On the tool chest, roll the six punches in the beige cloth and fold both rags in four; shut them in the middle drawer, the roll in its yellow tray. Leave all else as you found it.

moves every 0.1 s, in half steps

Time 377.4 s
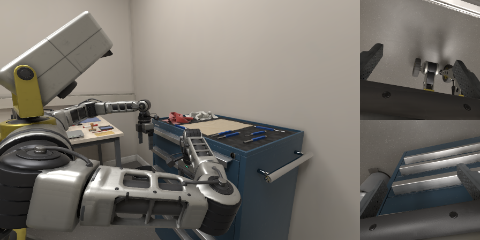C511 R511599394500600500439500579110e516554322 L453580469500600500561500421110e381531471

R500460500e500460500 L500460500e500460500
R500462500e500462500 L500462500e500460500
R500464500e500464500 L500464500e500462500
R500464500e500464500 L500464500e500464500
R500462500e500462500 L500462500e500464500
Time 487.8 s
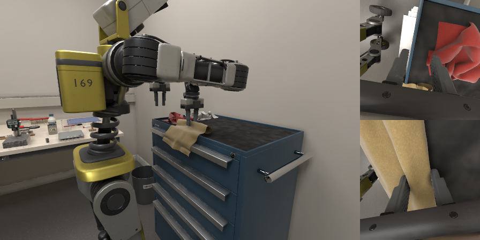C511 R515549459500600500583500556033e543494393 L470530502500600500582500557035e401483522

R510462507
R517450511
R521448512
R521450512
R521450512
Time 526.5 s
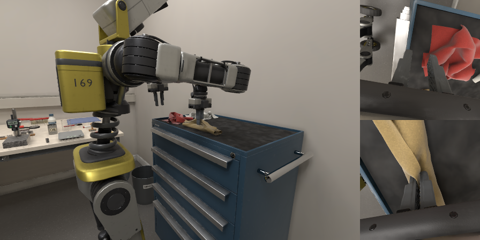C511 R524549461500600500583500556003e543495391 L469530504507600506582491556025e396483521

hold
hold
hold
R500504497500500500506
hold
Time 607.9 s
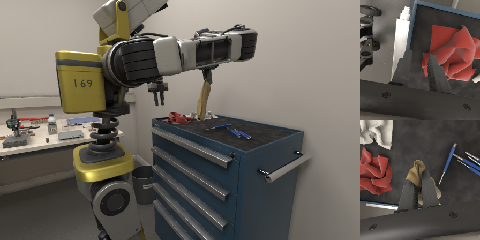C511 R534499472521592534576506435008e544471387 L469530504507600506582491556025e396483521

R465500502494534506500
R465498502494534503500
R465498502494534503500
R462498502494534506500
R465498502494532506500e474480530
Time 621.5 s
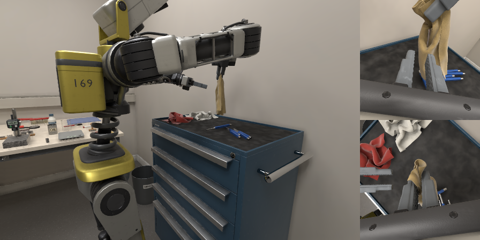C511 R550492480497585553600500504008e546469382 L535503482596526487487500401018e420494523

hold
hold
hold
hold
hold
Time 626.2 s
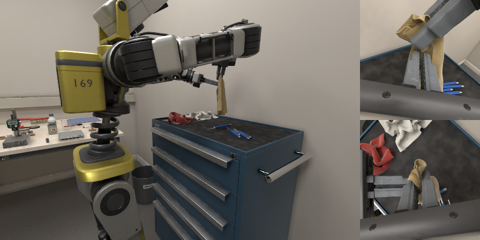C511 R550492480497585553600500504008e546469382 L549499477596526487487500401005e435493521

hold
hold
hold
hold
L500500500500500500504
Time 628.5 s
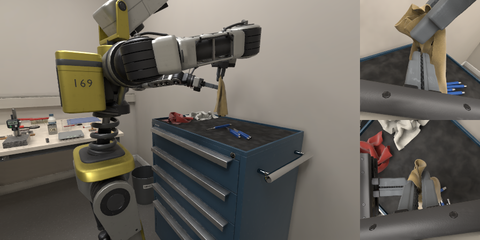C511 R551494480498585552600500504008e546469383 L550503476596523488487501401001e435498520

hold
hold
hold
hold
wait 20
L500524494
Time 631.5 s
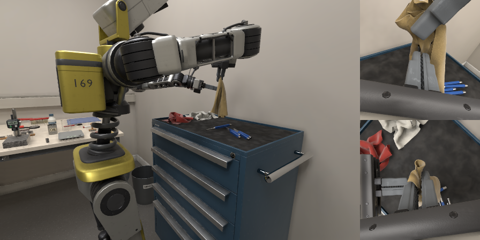C511 R551495479498586551600500504007e546470383 L550505476597523488487501401001e435500520

L500532492
hold
hold
hold
hold
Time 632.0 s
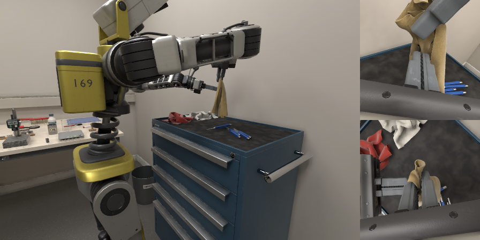C511 R551495479498586551600501504007e546470383 L550506476597522488487501401001e435501520

hold
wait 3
L497516494e504484501
L497504497e501476504
L496496499e503474503
L497492500
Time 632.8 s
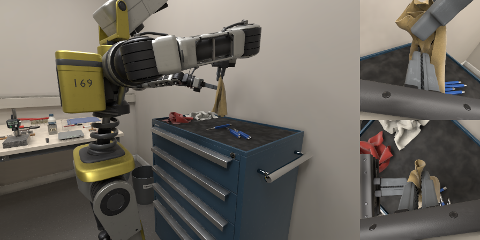C511 R550494479498585552600500504007e546469383 L550504476596524488487501401001e435497520

L499496499
hold
hold
hold
hold
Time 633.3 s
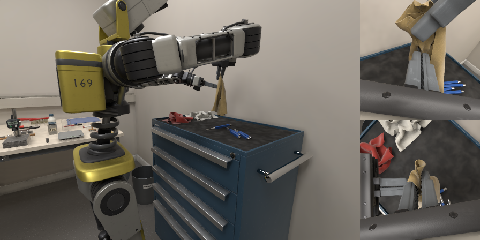C511 R550493480497585553600500504007e546469382 L549503476596525487487500401001e435495520

hold
L500504497499500501510
L500504497499500501509
hold
hold
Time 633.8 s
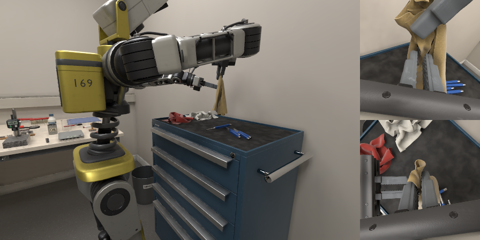C511 R550492480497585553600500504007e546469382 L549503476596526487487500401010e435496520

hold
hold
L500498500
L499494501
L499490501
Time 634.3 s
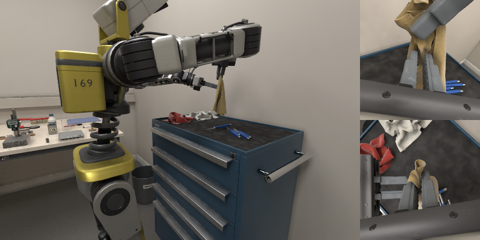C511 R550492480497585553600500504007e546469382 L549503476596526487487500401010e435495520

L499486501
L499488501
hold
hold
hold
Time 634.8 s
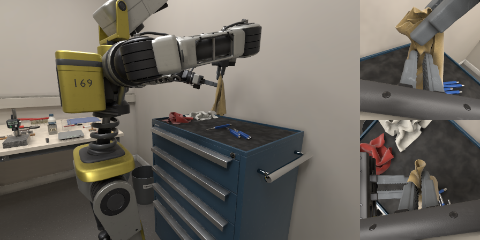C511 R550492480497585553600501504007e546469382 L549501476596526487487500401010e435494521

hold
hold
hold
hold
hold
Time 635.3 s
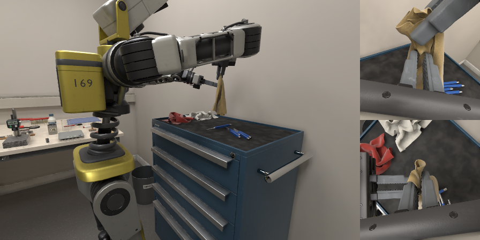C511 R550492480497585553600501504007e546469382 L549501476596526487487500401010e435494521

hold
hold
L501494501
L501488504
L501486504
L501488504
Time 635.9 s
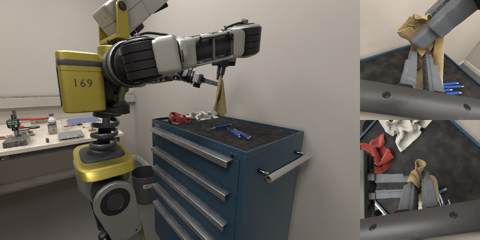C511 R550492480497585553600500504007e546469382 L549499477596526487487500401010e435492521

L504492501
L507496501
L510498501
L511498500501500499500
hold
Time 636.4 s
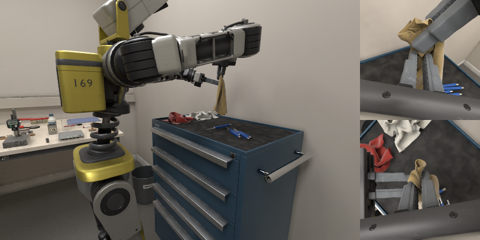C511 R551492480498585553600500504007e546469382 L551498477596526487487500401011e436492521

hold
hold
hold
hold
hold
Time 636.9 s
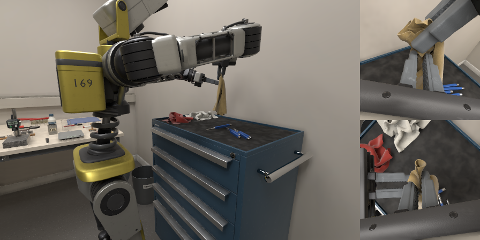C511 R551492480499585553600500503007e546469382 L551498477596526487487500401011e436492520

hold
hold
hold
hold
hold
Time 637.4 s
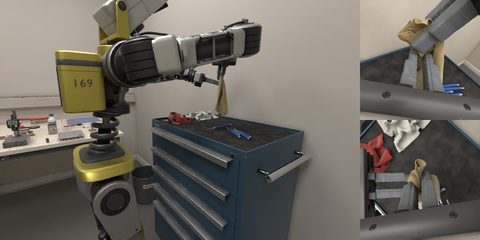C511 R551492480499585553600500503007e546469382 L551498477596526487487500401011e436492520

hold
hold
hold
hold
hold
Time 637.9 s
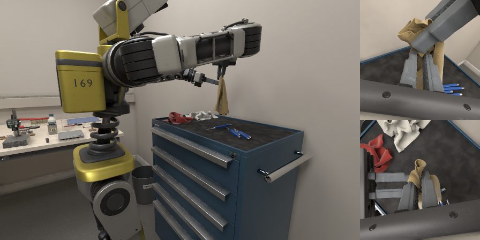C511 R551492480499585553600500503007e546469382 L551498477596526487487500401011e436492520

hold
hold
hold
hold
hold
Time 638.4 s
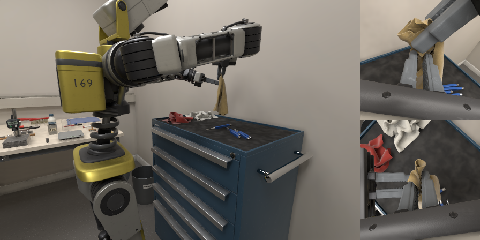C511 R551492480499585553600500503007e546469382 L551498477596526487487500401011e436492520

L499500501
L493502502
L490504502
L490504502
L490506502
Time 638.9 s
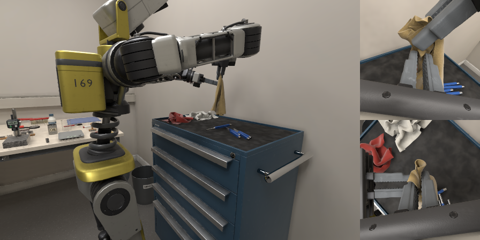C511 R550492480498585553600500504007e546469382 L549499477596526487487500401010e435492521

L489506503
hold
L497500500
hold
hold
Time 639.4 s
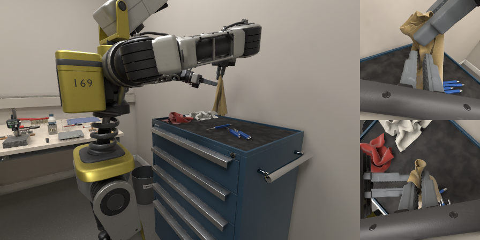C511 R550492480497585553600501504007e546469382 L547499478596526487487500401010e433493521

hold
hold
hold
hold
hold
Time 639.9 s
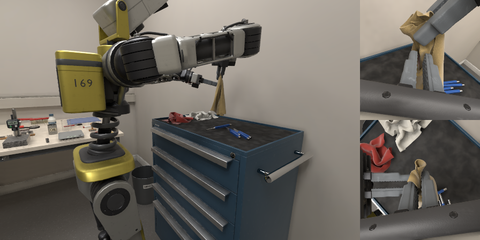C511 R550492480497585553600501504007e546469382 L547499478596526487487500401010e433493521

hold
hold
L500500500499500499500
L501500499498500490500
L503498500498500482500
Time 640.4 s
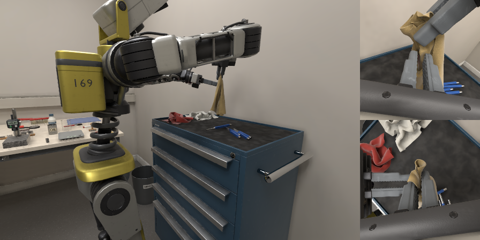C511 R550492480497585553600501504007e546469382 L548499478597523487487500401010e433495521

L503500500497500477500
L503498497497500477500e494574486
L503498494497502477500e497598472
L503498500497500477500e496608460
L504500504e501576467
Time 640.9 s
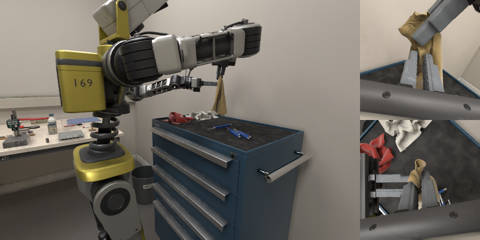C511 R550492480497585553600501504007e546469382 L548499477599502486486500401010e431516516

L507500501500498494500e507536481
L508498500e507516490
L507500498e507510493
L504500499e504506496
Le503502497
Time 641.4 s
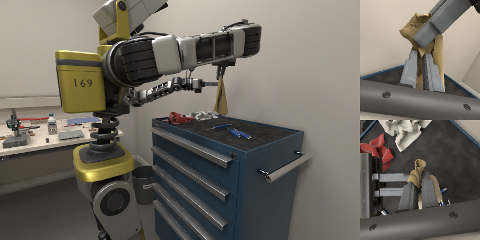C511 R550492480498585553600500504007e546469382 L550499477599500487487500401010e433522512

hold
hold
hold
hold
hold
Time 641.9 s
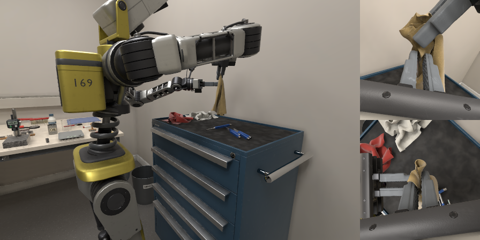C511 R550492480498585553600500504007e546469382 L550499477599500487487500401010e433522512

hold
hold
hold
hold
hold
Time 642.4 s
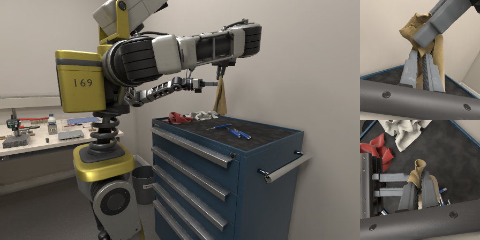C511 R550492480498585553600500504007e546469382 L550499477599500487487500401010e433522512

hold
hold
hold
hold
R507504510 L493500502
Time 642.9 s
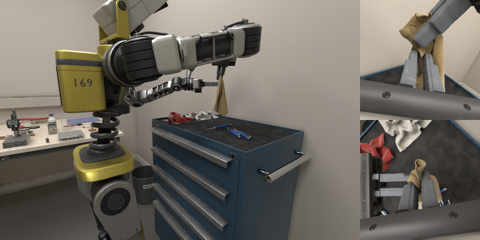C511 R550492480498585553600500504007e546469382 L550499477599500487487500401010e433522512

R516506521 L484500502e486508500
R519508527 L480500503e483512497
R519508527 L480500503e483510497
R520508525 L482500502e482506502
R520508522 L483502503500500503500e482502505
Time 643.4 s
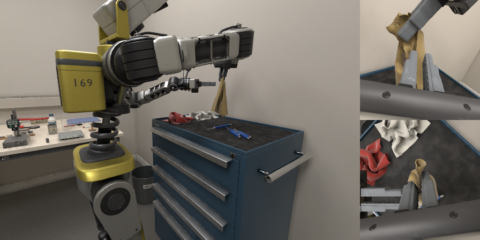C511 R555495486497585553600501504007e543470390 L545499478599500487487500401010e429523512

R513516515 L484510502502500510500e486484512
R504524507 L487516502503500517500e490470519
R503530503 L487520502503500523500e495464520
R503530503 L487522502502500524500
R503530503 L487522502503500523500
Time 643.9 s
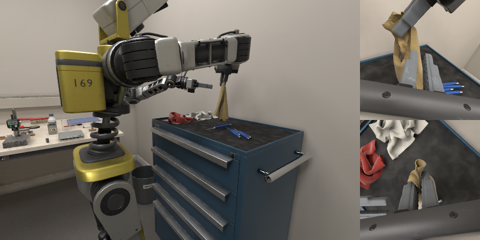C511 R557501489497585553600501504007e542473392 L542503478598516487487500401010e426517516

R500528503 L486522503503500523500
R490520502 L482518507
R479512502 L478516512
R472508503 L473516513
R472508503 L473516516
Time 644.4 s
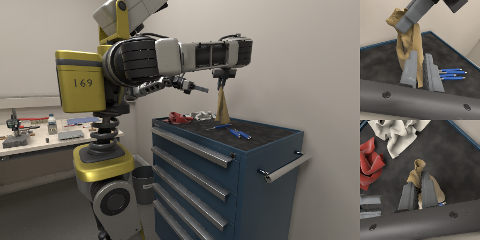C511 R554506489497585553600500504007e543475391 L536508481596525488487500401010e421513519

R475510503 L473516516
R475510503 L473516516
R473510505 L473516513
R473510505 L473516513
R472512503 L473518516
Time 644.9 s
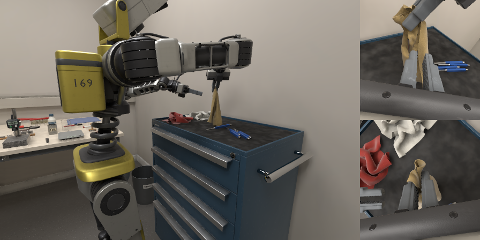C511 R546509491497585553600500504007e544476391 L529513485596525488487500401010e411512519

R473512502 L473518516
R475512503 L473516513
R475510503 L475514512
R484506502 L486508509
hold
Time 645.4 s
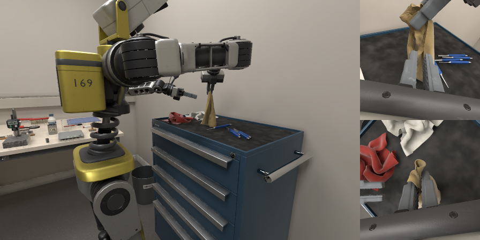C511 R540512491498585553600500504007e544477391 L522516488596525488487500401010e402509519

L500502500
hold
hold
hold
hold
